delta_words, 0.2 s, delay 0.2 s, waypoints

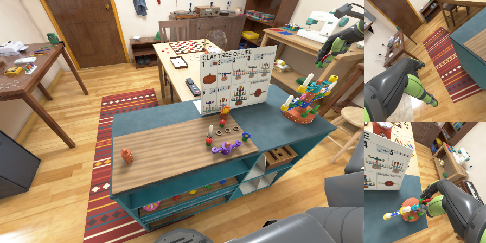R 554 239 566, -2 100 0, 27 0 96, 15, tips 15 32 124, 24 61 125, 6 62 126, -10 43 56, -22 42 51. L -487 269 138, -1 100 1, 30 1 -95, 96, tips 15 12 123, 21 -106 124, 4 -106 125, -13 -107 122, -28 -104 102. Base. Camera 534, 0 71 71, 100 0 0

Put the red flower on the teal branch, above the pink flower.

R right 25 down 38 near 2 cw 2 close 14t500517494i499493498m500490496r500500500l501499500 L left 1 down 1 tipnear 1 B500500500
